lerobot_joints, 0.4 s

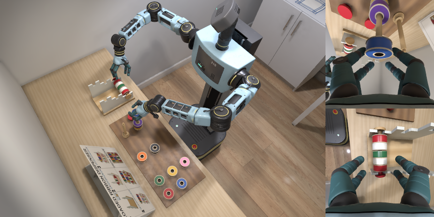R joints 67 86 -74 102 103 -65 9, 471 -377 152, 24 33 -91, 97 0 26, 66, tips 19 -41 131, 19 41 131, -19 41 131, -19 -42 131. L joints 101 19 -109 87 -86 36 101, 562 -75 200, 33 -54 -77, 85 53 0, 51, tips 19 32 131, 19 -35 131, -19 -21 130, -19 21 130. Torso joints 694. Base. Camera 860 524 1333, -33 -40 -86, -81 59 4
{"right_j1.pos": 67.2, "right_j2.pos": 85.7, "right_j3.pos": -74.3, "right_j4.pos": 102.2, "right_j5.pos": 102.8, "right_j6.pos": -64.6, "right_j7.pos": 9.4, "right_grip.pos": 59, "right_thumb_x.pos": 18.6, "right_thumb_y.pos": -40.9, "right_thumb_z.pos": 131.1, "right_index_x.pos": 18.6, "right_index_y.pos": 41.5, "right_index_z.pos": 131.3, "right_middle_x.pos": -18.6, "right_middle_y.pos": 41.5, "right_middle_z.pos": 131.0, "right_ring_x.pos": -18.6, "right_ring_y.pos": -41.6, "right_ring_z.pos": 131.0, "left_j1.pos": 101.2, "left_j2.pos": 19.0, "left_j3.pos": -109.5, "left_j4.pos": 87.1, "left_j5.pos": -85.6, "left_j6.pos": 36.1, "left_j7.pos": 101.1, "left_grip.pos": 45, "left_thumb_x.pos": 18.6, "left_thumb_y.pos": 31.7, "left_thumb_z.pos": 131.4, "left_index_x.pos": 18.6, "left_index_y.pos": -35.0, "left_index_z.pos": 131.3, "left_middle_x.pos": -18.6, "left_middle_y.pos": -20.8, "left_middle_z.pos": 129.7, "left_ring_x.pos": -18.6, "left_ring_y.pos": 21.4, "left_ring_z.pos": 129.8, "t1.pos": 693.7, "forward.pos": 0.0, "left.pos": 0.0, "turn_left.pos": 0.0}

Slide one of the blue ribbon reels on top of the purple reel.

{"right_j1.pos": 67.2, "right_j2.pos": 85.7, "right_j3.pos": -74.3, "right_j4.pos": 102.2, "right_j5.pos": 102.9, "right_j6.pos": -64.6, "right_j7.pos": 9.3, "right_grip.pos": 60, "right_thumb_x.pos": 18.7, "right_thumb_y.pos": -40.8, "right_thumb_z.pos": 131.2, "right_index_x.pos": 18.6, "right_index_y.pos": 41.4, "right_index_z.pos": 131.2, "right_middle_x.pos": -18.6, "right_middle_y.pos": 41.6, "right_middle_z.pos": 131.0, "right_ring_x.pos": -18.6, "right_ring_y.pos": -41.6, "right_ring_z.pos": 131.0, "left_j1.pos": 95.1, "left_j2.pos": 17.0, "left_j3.pos": -113.3, "left_j4.pos": 84.4, "left_j5.pos": -91.6, "left_j6.pos": 30.0, "left_j7.pos": 103.2, "left_grip.pos": 31, "left_thumb_x.pos": 18.6, "left_thumb_y.pos": 19.1, "left_thumb_z.pos": 129.1, "left_index_x.pos": 18.6, "left_index_y.pos": -15.8, "left_index_z.pos": 128.3, "left_middle_x.pos": -18.6, "left_middle_y.pos": -13.2, "left_middle_z.pos": 127.9, "left_ring_x.pos": -18.6, "left_ring_y.pos": 13.8, "left_ring_z.pos": 128.0, "t1.pos": 693.7, "forward.pos": 0.0, "left.pos": 0.1, "turn_left.pos": 0.0}
